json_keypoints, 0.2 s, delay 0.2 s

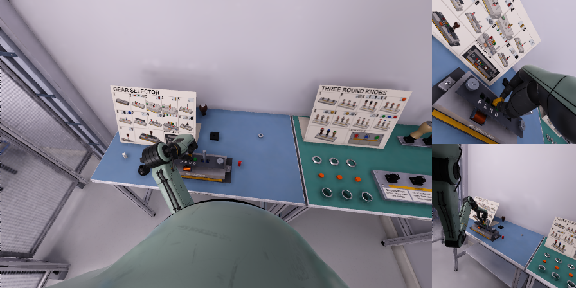R 514 175 961, 8 -27 -96, 99 -5 9, 0, tips 19 43 148, 22 70 150, 8 54 76, -13 51 67. Base. Camera 102 8 1647, 58 6 -81, 11 -99 0
{"arm": {"points": [504.9, 206.6, 1076.7, 504.2, 175.1, 960.5, 524.5, 174.2, 962.4], "thumb": [19.5, 42.6, 148.3], "index": [21.5, 70.2, 150.0], "middle": [8.3, 54.0, 76.0], "ring": [-13.5, 51.4, 67.3]}, "base": [0.0, 0.0, 0.000]}

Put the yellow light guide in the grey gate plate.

{"arm": {"points": [503.1, 204.9, 1067.6, 503.3, 173.6, 951.3, 523.2, 172.4, 953.4], "thumb": [20.5, 54.7, 144.9], "index": [23.4, 59.0, 146.2], "middle": [8.2, 53.7, 76.2], "ring": [-13.4, 50.6, 67.8]}, "base": [0.2, 0.0, 0.000]}
